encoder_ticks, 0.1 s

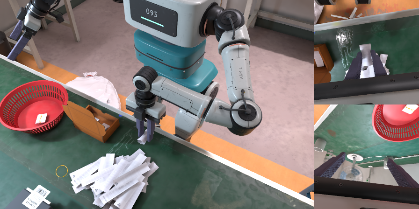R joints 103 83 -92 133 -127 93 -98, 457 -439 273, 57 -43 -70, 59 81 -1, 128. L joints 65 39 -75 123 -113 99 -94, 375 139 81, 9 2 -100, -12 99 1, 28. Torso joints 328. Base. Camera 797 526 881, -53 -41 -74, -61 79 -1
3218,2994,1004,3566,602,3107,938,128,2784,2496,1191,3448,763,3174,976,28,328,0,0,2048

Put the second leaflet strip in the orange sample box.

3218,2995,1004,3566,602,3105,937,128,2801,2387,1177,3383,754,3191,1014,27,328,0,0,2048
